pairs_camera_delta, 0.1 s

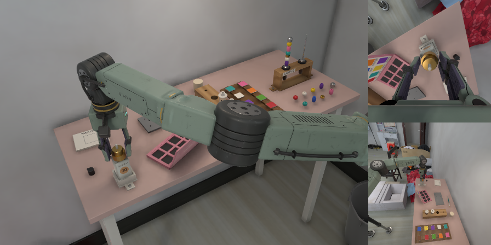R -179 76 909, 6 78 62, -100 8 1, 43. Base. Camera 728, -7 -78 -63

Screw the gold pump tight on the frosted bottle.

position x=+0 y=+1 z=+0 rotation rx=+0.2 ry=-0.2 rz=+0.0 grip=-37 | base forward=+0 left=+0 turn_left=+0.0
